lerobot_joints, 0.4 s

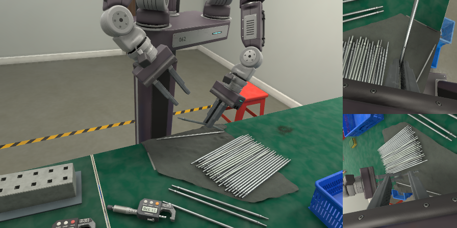R joints 51 43 113 52 52 -78, 378 -324 1032, 36 54 -76, -15 -77 -62, 36. L joints -34 73 75 54 34 -108, 396 -184 884, -13 -46 -88, -99 12 8, 7. Torso joints 792. Camera 803 -750 1358, -61 57 -55, 65 76 6
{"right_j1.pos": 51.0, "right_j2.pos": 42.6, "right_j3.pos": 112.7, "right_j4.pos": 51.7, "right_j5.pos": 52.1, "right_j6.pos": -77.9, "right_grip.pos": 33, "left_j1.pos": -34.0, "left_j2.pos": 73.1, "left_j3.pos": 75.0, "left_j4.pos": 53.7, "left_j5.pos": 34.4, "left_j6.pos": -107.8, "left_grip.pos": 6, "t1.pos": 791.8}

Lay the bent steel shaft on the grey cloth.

{"right_j1.pos": 44.4, "right_j2.pos": 42.8, "right_j3.pos": 111.1, "right_j4.pos": 35.8, "right_j5.pos": 42.3, "right_j6.pos": -56.9, "right_grip.pos": 33, "left_j1.pos": -42.3, "left_j2.pos": 80.8, "left_j3.pos": 61.0, "left_j4.pos": 20.8, "left_j5.pos": 36.5, "left_j6.pos": -72.5, "left_grip.pos": 0, "t1.pos": 791.8}
